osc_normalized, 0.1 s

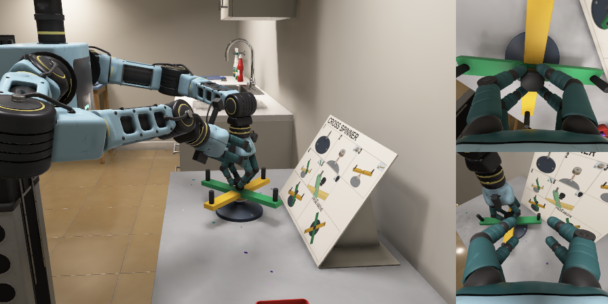R 470 -156 231, 65 57 -51, 66 -75 0, 46, tips 19 -31 131, 19 31 131, -19 31 131, -19 -31 131. L 515 10 97, 0 0 -100, 74 -67 0, 13, tips 22 14 129, 19 -16 129, -19 -13 130, -19 15 129. Base. Camera 321 -1037 502, 15 95 -29, 99 -15 1

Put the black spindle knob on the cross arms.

[0.000, 0.000, 0.000, 0.000, 0.000, 0.000, 0.17, 0.000, 0.000, 0.000, 0.000, 0.000, 0.000, 0.000, 0.000, 0.000, 0.000, 0.000, 0.000, 0.000, 0.000, 0.000, 0.000, 0.000, 0.000, 0.66, -0.001, 0.019, 0.000, 0.000, -0.016, 0.000, 0.000, -0.014, 0.001, 0.000, 0.016, 0.000, 0.000, 0.000, 0.000]
